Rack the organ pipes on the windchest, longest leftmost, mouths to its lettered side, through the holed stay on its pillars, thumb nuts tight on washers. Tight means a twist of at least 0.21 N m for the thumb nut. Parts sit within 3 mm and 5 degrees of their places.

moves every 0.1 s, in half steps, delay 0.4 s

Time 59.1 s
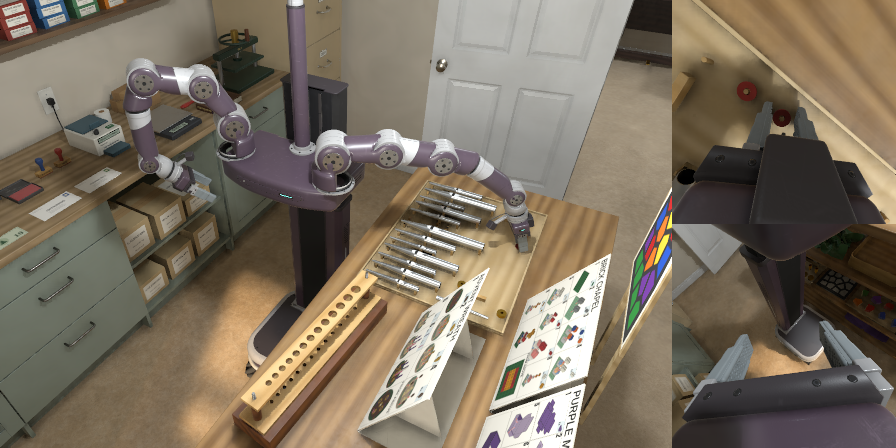C540 R392753598569568526535500406094e362646587 L659783560534594500500500400024e578696561

L498464498
L491444485500504500500
L479434468500508500500
L465438441500512500500
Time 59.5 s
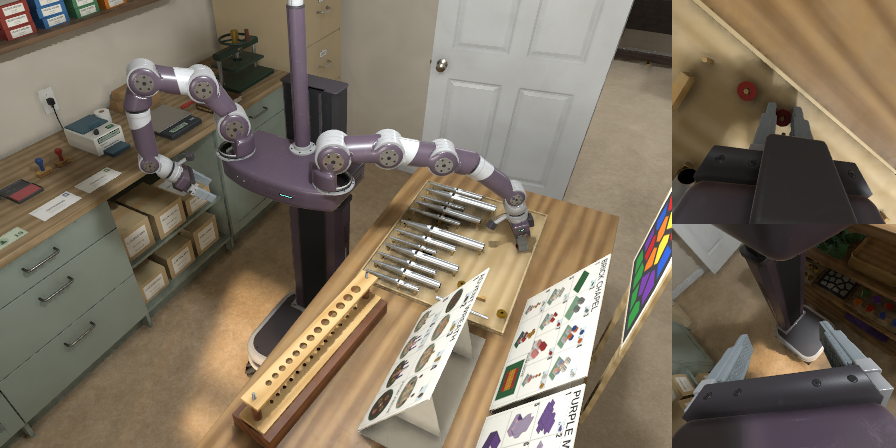C540 R392753598569568526535500406094e362646587 L659783560534594500500500400023e578696561

L451452420500514502500
L442462409500518502500
L440464407498520502500
L436466409498520502500
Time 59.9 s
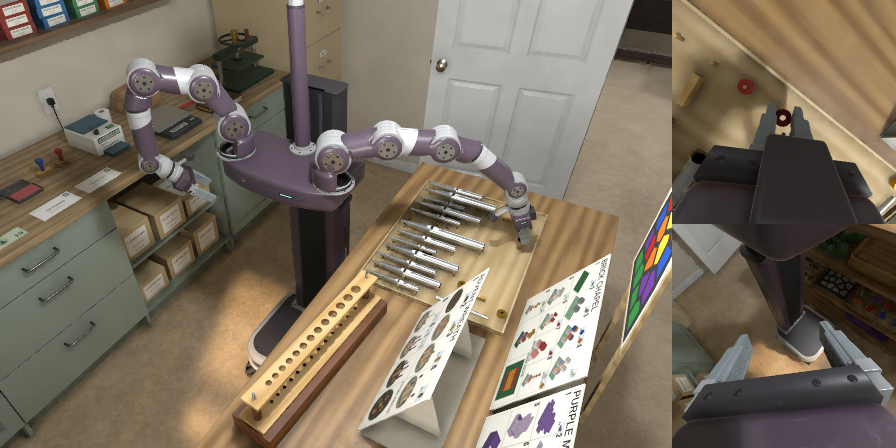C540 R392753598569568526535500406094e362646587 L657771556535594499496500400023e577684559

L432466412500518502500
L428468414500520502500
L425468416500520502500
L421470421498520502500
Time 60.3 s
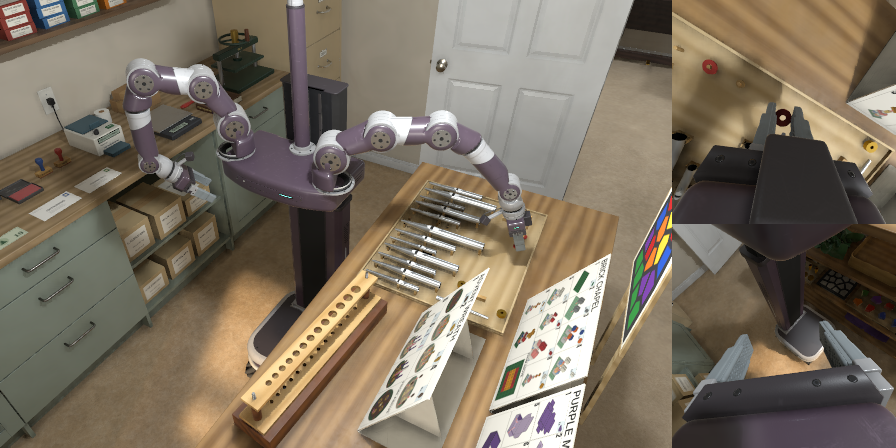C540 R392753598569568526535500406094e362646587 L644763535535594494482500402023e571665548

L417472423498522502500
L415474427500522502500
L412472429500522502500
L408474436500522502500
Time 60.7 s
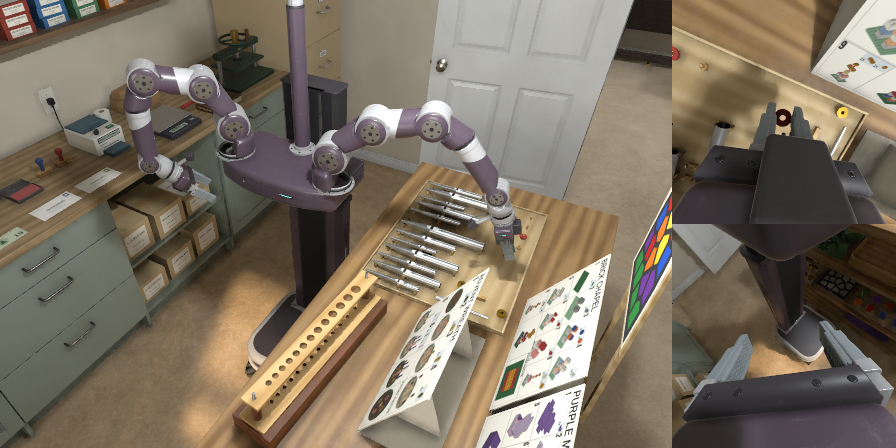C540 R392753598569568526535500406094e362646587 L631757519534594490470501405023e565656541

L404476440500522502500
L401476444498524502500
L397476449498524502500
L396478455500524502500
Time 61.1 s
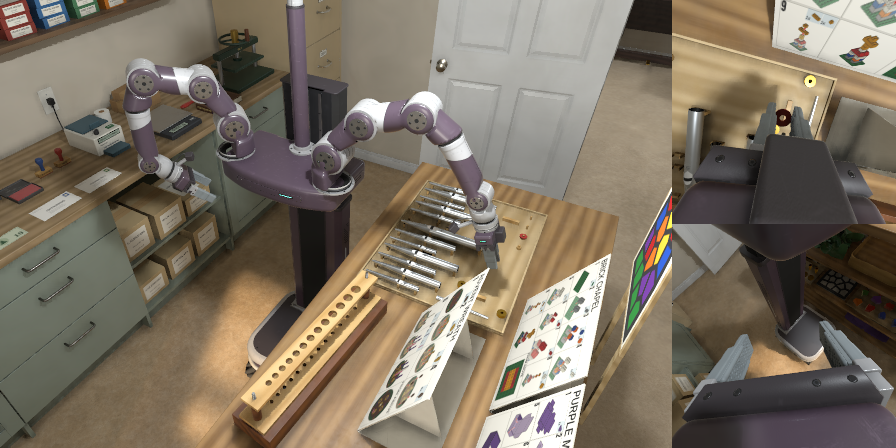C540 R392753598569568526535500406094e362646587 L613752504532594485456501410023e555647534

L394480459500526502500
L391482465500526502500
L389482471500526502500
L386484478500526502500
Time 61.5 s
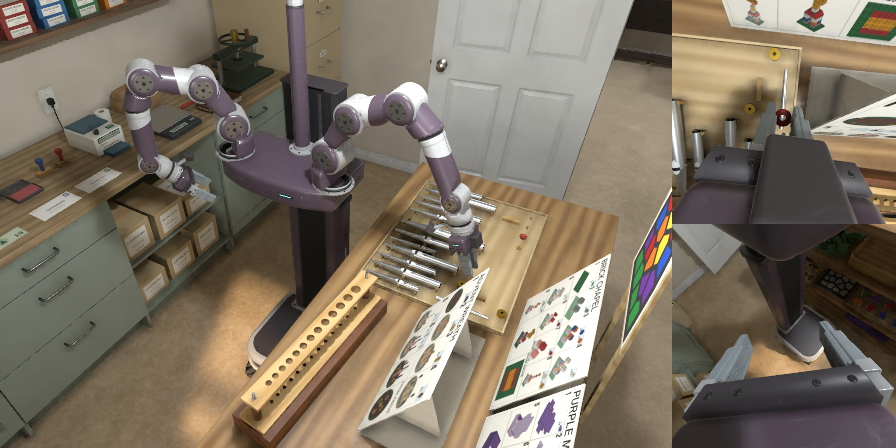C540 R392753598569568526535500406094e362646587 L590746492528594479440501420023e541637529

L384484484500526502500
Re502500500 L383488492500528502500e446470503
L384490500500528502500
L382492506500530502500
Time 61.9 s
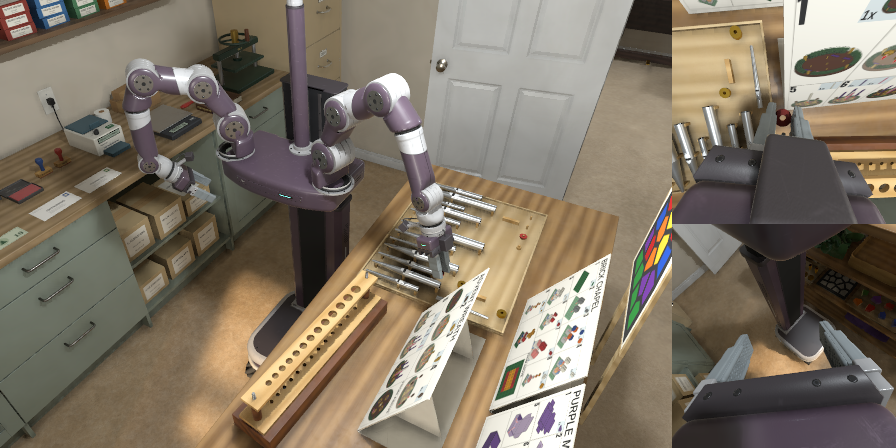C540 R392753598569568526535500406094e362646587 L568743486524594475426501432023e529631528

L383496512500530502500
L387500520500530502500
L396502523500528502500
L419504519500520504500
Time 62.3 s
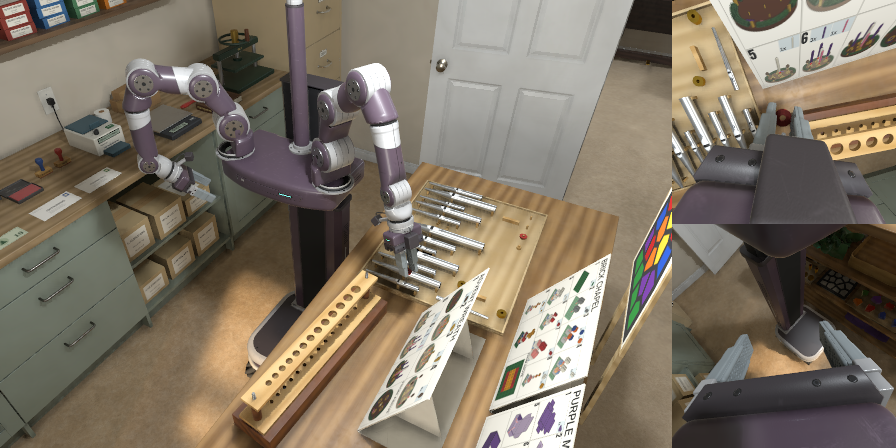C540 R392753598569568526535500406094e362646587 L545741486519594470414501448023e518625530

L447504513500514504500
L472504506
L490502503
hold
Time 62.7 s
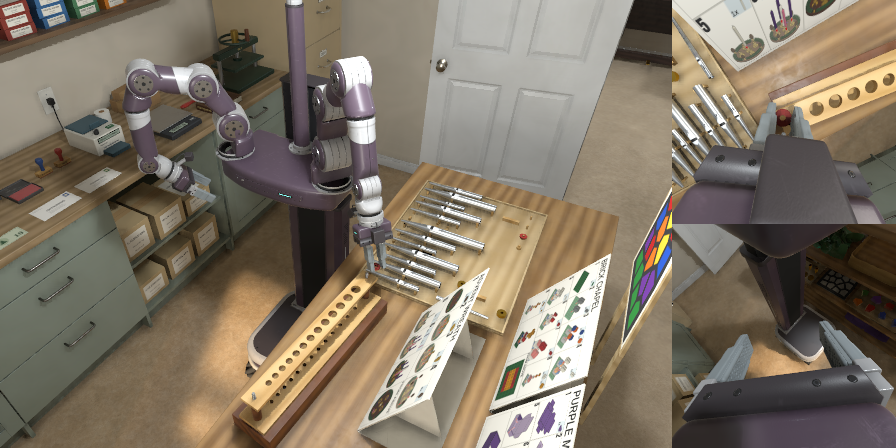C540 R392753598569568526535500406094e362646587 L526741491513594467406501465023e509623534

hold
hold
hold
hold
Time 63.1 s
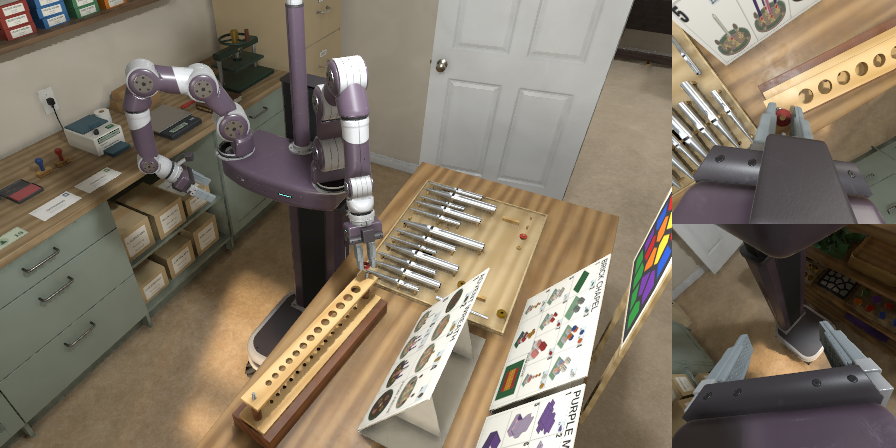C540 R392753598569568526535500406094e362646587 L522741491511594467405499468023e508622534

L502500502
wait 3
L506514499500500498500
L510528499
L508532499500500498500
L504526500
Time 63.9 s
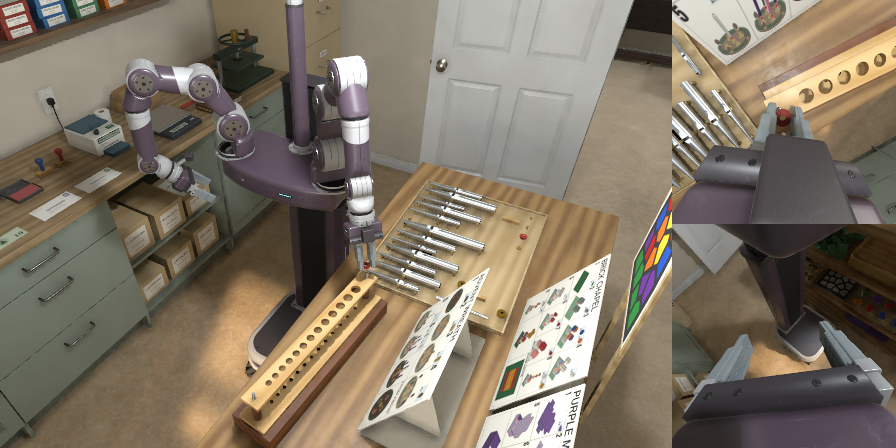C540 R392753598569568526535500406094e362646587 L522742492511594467405499468023e508623533

L502520500
L502514502
hold
hold
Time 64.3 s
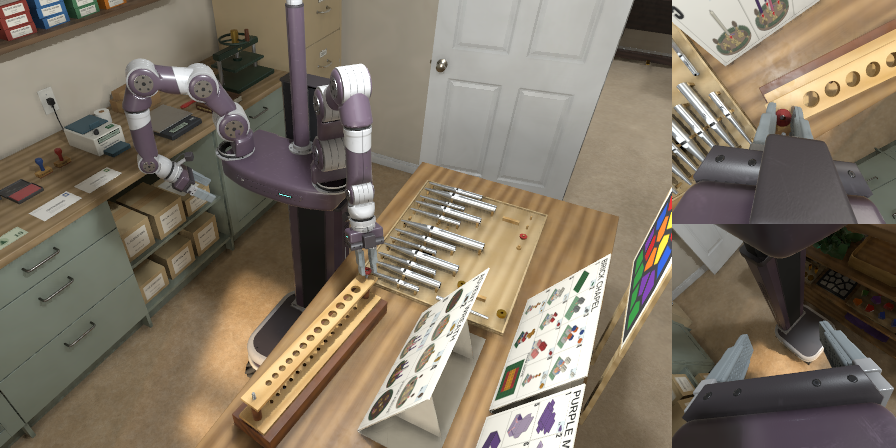C540 R392753598569568526535500406094e362646587 L523747491512594467405501468023e510626529

hold
hold
L498508500
L496506496
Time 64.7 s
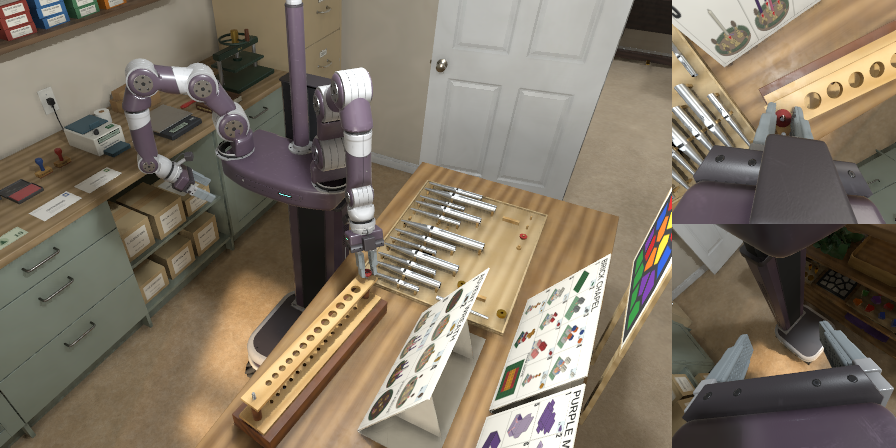C540 R392753598569568526535500406094e362646587 L523748491512593466405501468023e511628527

hold
hold
hold
L498506500
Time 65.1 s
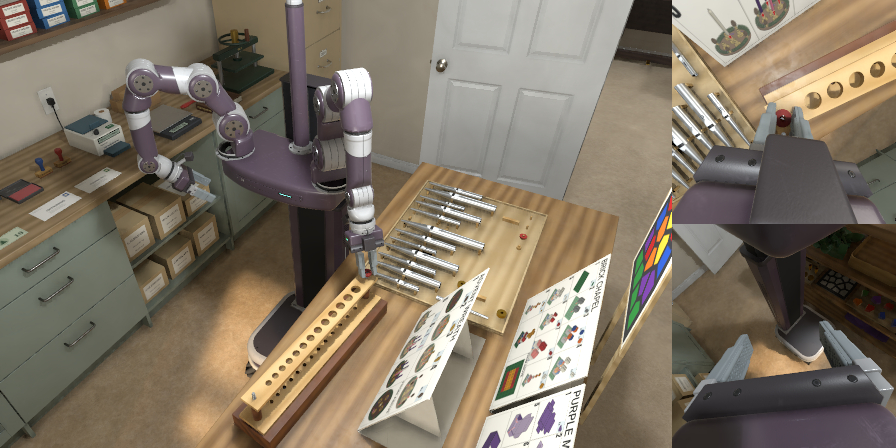C540 R392753598569568526535500406094e362646587 L523748491512593467405501468023e511628527

L498506504
L499506506
L499506508
hold
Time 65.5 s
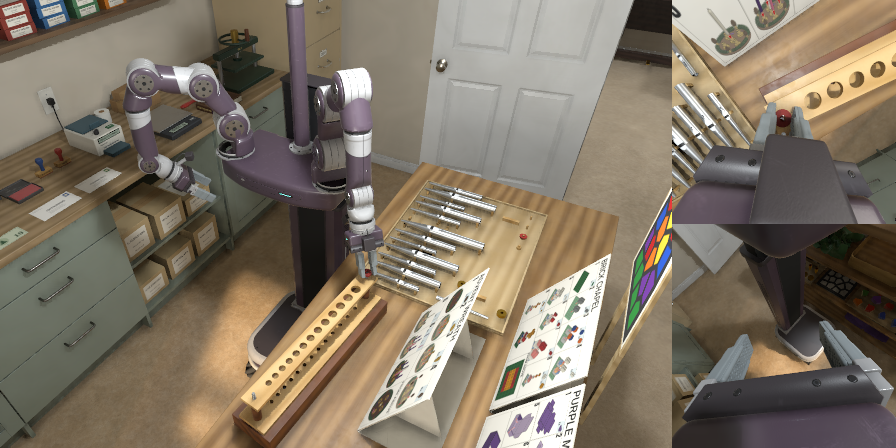C540 R392753598569568526535500406094e362646587 L523748491512594467405501468023e510628527

L499506508
hold
hold
L496506504
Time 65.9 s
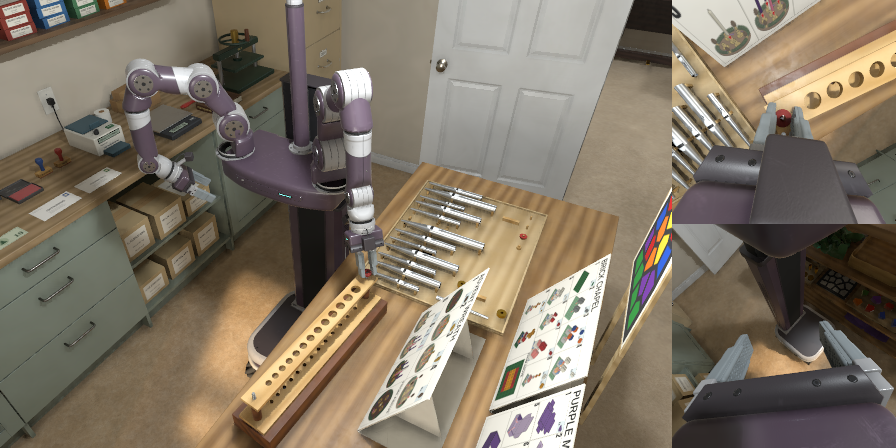C540 R392753598569568526535500406094e362646587 L523748491512593466405501468023e511627527

L496500498
L496498498
hold
hold
hold
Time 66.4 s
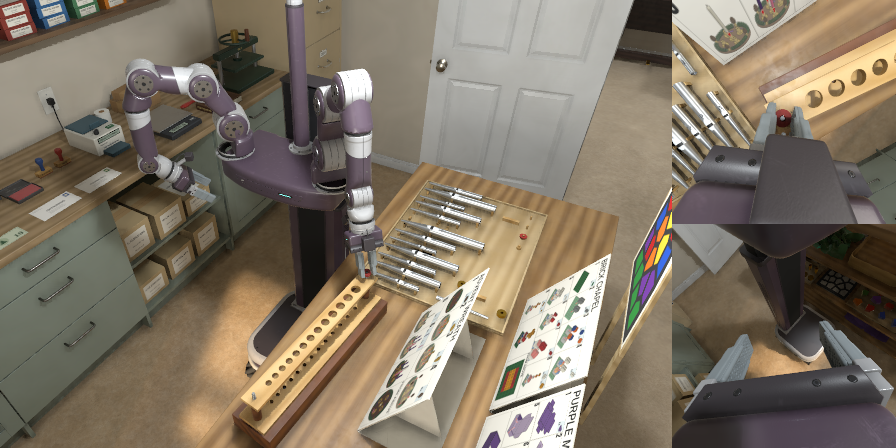C540 R392753598569568526535500406094e362646587 L523749492512594467405501468023e510628527

L498500500
hold
L500500500
hold
hold
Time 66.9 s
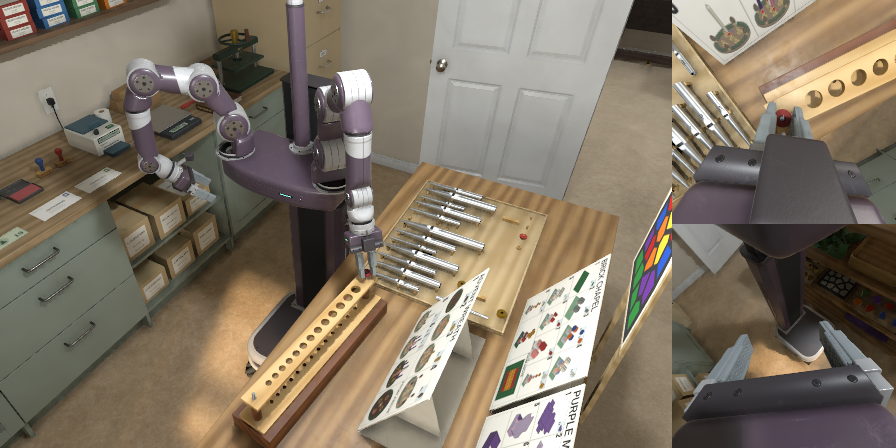C540 R392753598569568526535500406094e362646587 L523749492512594467405501468023e511628526

L500504500
L500510500
L500512500
L500510500500500500521
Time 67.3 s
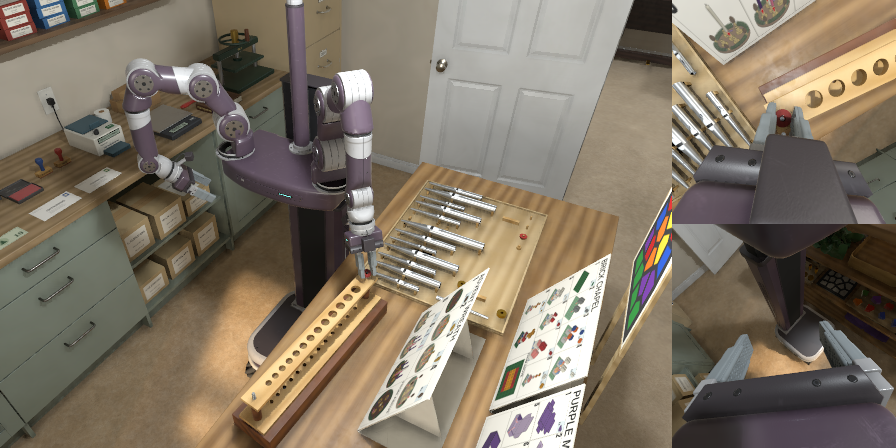C540 R392753598569568526535500406094e362646587 L523749492512594467405501468023e511628526

L500506500
hold
hold
hold
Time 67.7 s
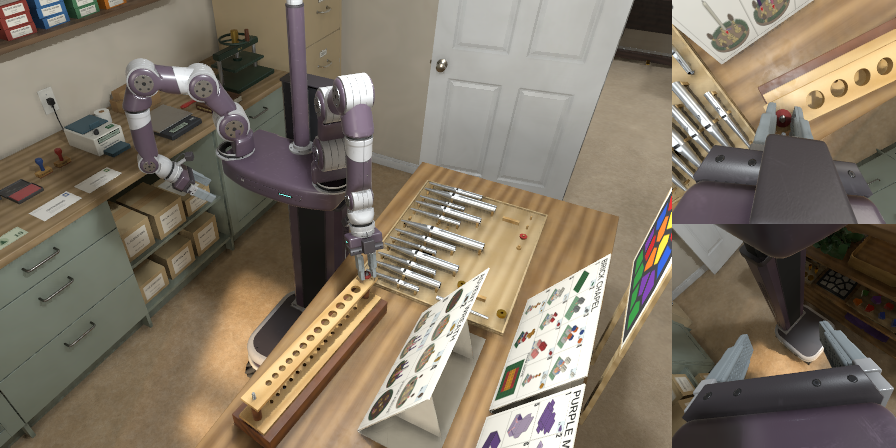C540 R392753598569568526535500406094e362646587 L523751492512594467405501468023e511630525

hold
L500482502
L504464500
L525448488496494500500
L548444476492486501500
L576446469490478499500
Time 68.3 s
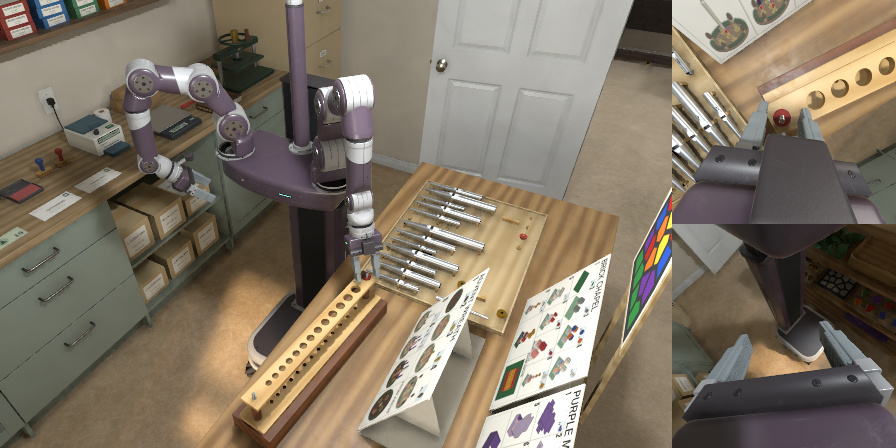C540 R392753598569568526535500406094e362646587 L523752491512594467405501468044e511629525

L596452468490474497500
L606458475490472495500
L611458484491472493500
L614458494493474493500
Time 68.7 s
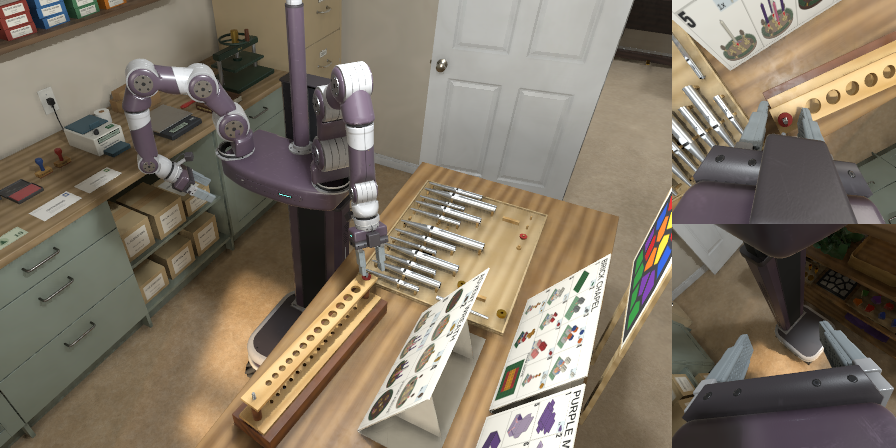C540 R392753598569568526535500406094e362646587 L529741488514592464408499462044e512623533

L613458502495474490500
L617460510495474490500
L618460514495474490500
L618464522497474490500
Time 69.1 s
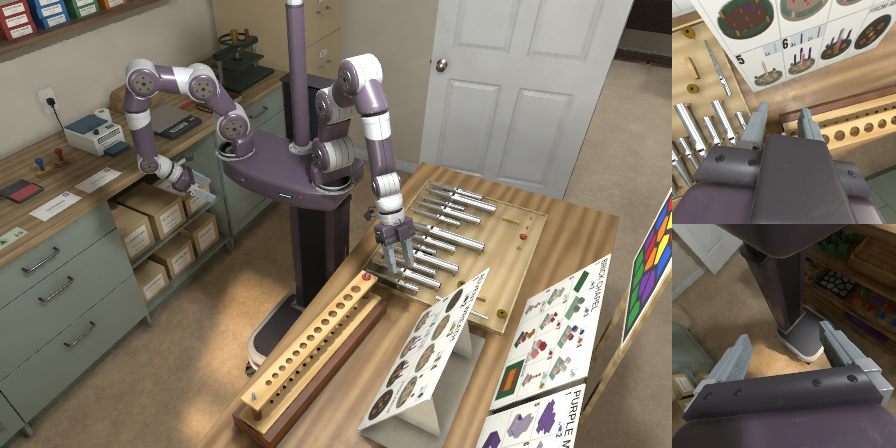C540 R392753598569568526535500406094e362646587 L548734483523590462415499447044e516622534

L617468526499474492500
L615474532499474492500
L614478536499476492500
L612482543501476492500
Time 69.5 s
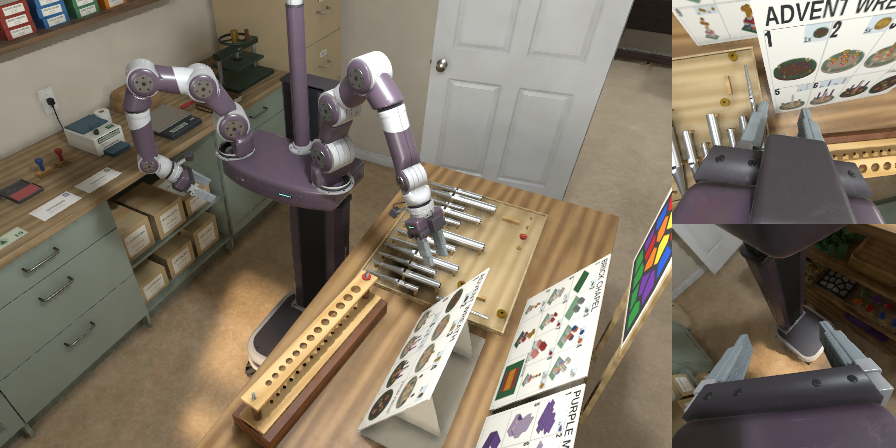C540 R392753598569568526535500406094e362646587 L573725484536586464428501431044e523622536

L610488545501476494500
L607494549500478496500
L605500553500478496500
L601508557502478498500
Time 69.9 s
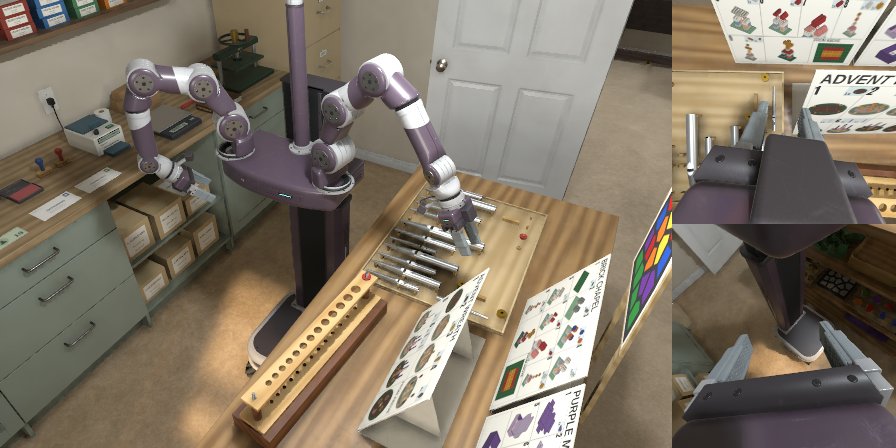C540 R392753598569568526535500406094e362646587 L596721491545584471441504419044e531625537

L598512560502478498500
L594520564500480498500
L588526567500480500500
L584534571500480500500
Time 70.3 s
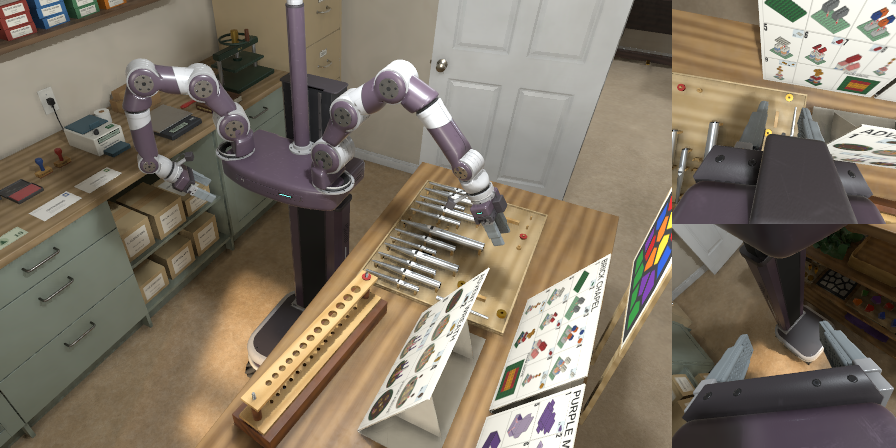C540 R392753598569568526535500406094e362646587 L616720499550584478453505412044e539629538

L578538572500482500500
L571544574500482500500
L565548577500482502500
L559552579500484502500
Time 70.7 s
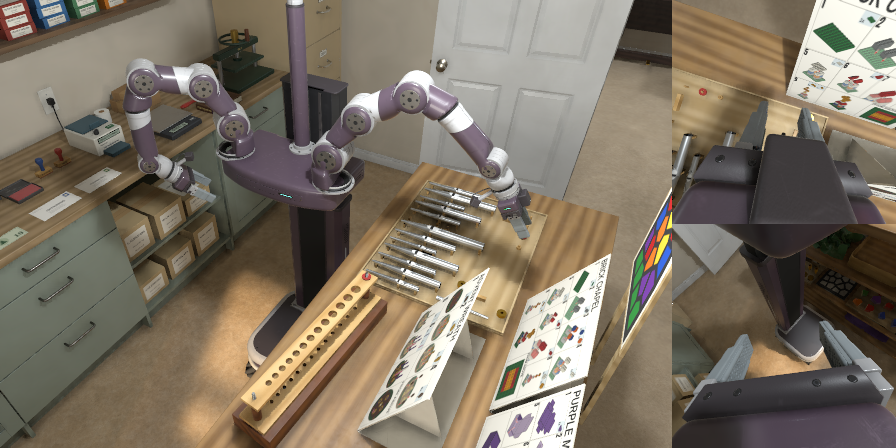C540 R392753598569568526535500406094e362646587 L637725514552584487468505405044e555639541

L553556580500484502500
L547562582498484502500
L541566583498484502500
L531568582498484502500
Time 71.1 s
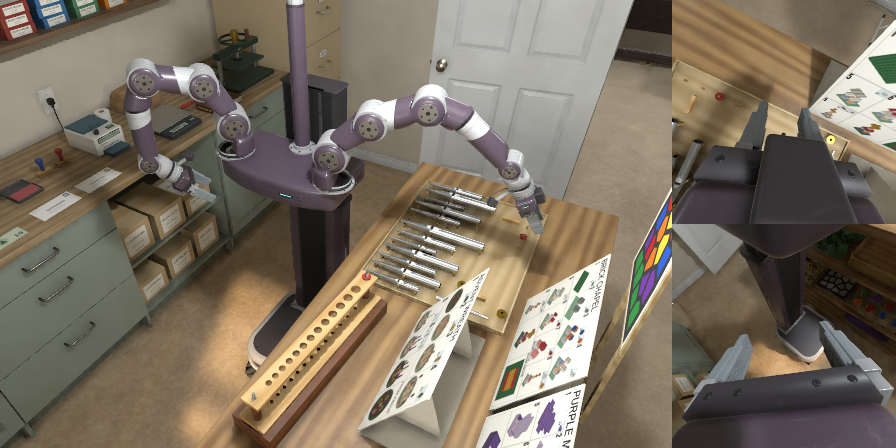C540 R392753598569568526535500406094e362646587 L651733527552585493479505402044e563648545

L525568582498486502500
L517572583498486502500
L513572581498486502500
L505570578496486502500
